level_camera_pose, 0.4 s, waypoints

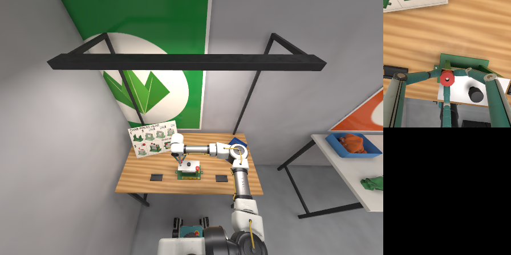R -93 961 472, 0 100 0, 92 0 -38, 32, tips 0 -22 199, 19 11 200, -19 10 199. Base. Camera 1120, 0 76 66, 100 0 0
R477740368500600500592500462032t500500500i500500500m500500500 B500500500

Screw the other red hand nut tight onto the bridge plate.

R477740368500600500590500456012t500522492i471483488m530484487
